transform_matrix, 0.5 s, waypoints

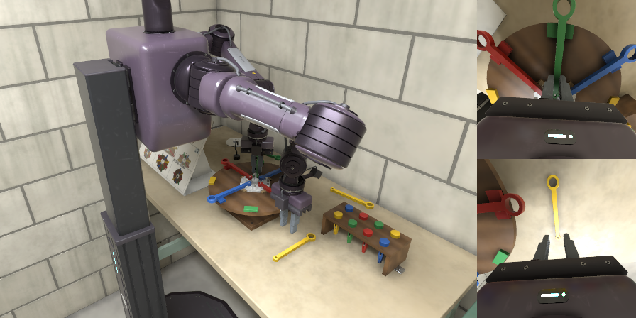R 260 -296 107, 0 0 -100, 7 -100 0, 28. L 355 -12 123, 0 0 -100, 75 -66 0, 11. Base. Camera -287 -877 743, 48 74 -47, 83 -55 -1
right matrix: 0.997 0.071 0.000 0.260 0.071 -0.997 0.004 -0.296 0.000 -0.004 -1.000 0.107; gripper: 0.028
left matrix: 0.660 0.752 0.000 0.355 0.752 -0.660 0.001 -0.012 0.001 -0.001 -1.000 0.123; gripper: 0.011
base: 0.000 0.000 0.000

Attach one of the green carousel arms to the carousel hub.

right matrix: 0.997 0.071 0.002 0.262 0.071 -0.997 -0.003 -0.297 0.002 0.003 -1.000 0.057
left matrix: 0.659 0.752 -0.001 0.355 0.752 -0.659 0.002 -0.012 0.001 -0.002 -1.000 0.121; gripper: 0.028
